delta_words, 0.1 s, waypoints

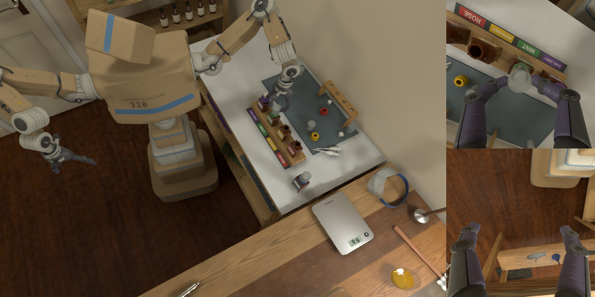R -620 960 381, 0 100 0, 97 0 25, 126, tips 0 -74 146, 0 74 147. L 237 975 680, -6 99 -11, -83 1 55, 33, tips 0 24 145, 0 -26 146. Base. Camera 1145, -1 90 43, 100 1 0

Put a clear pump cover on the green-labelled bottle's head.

R right 1 tipaway 0 L right 1 up 1 near 1 tipaway 1 close 14t500499500i500501500 B500500500
